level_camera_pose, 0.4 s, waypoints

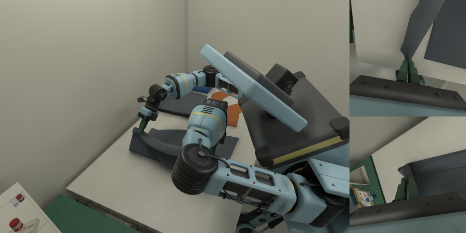R -186 719 972, -44 83 -34, 37 52 77, 7. L 130 656 720, -2 100 -2, 43 2 90, 4. Base. Camera 839, -1 55 84, 100 2 0
R453680493456583466537552577007 L532664430498600498543502590004 B500500500

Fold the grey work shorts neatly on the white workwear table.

R456679500451576458534561571008 L536662437498600499543502590000
